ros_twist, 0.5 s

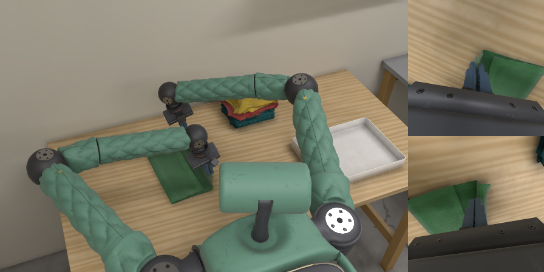R 866 -63 110, 0 -26 -96, 4 -96 26, 0. L 611 -78 100, 1 -26 -96, -4 96 -26, 4. Base. Camera -486 340 1389, 69 -25 -68, -35 -94 -1

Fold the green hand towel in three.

right_twist: {linear: {x: 0.000, y: 0.015, z: 0.003}, angular: {x: -0.03, y: 0.00, z: 0.00}}
right_gripper: {position: 0.005}
left_twist: {linear: {x: 0.000, y: 0.012, z: 0.002}, angular: {x: -0.03, y: 0.00, z: 0.00}}
left_gripper: {position: 0.000}
cmd_vel: {linear: {x: 0.000, y: 0.000}, angular: {z: 0.001}}
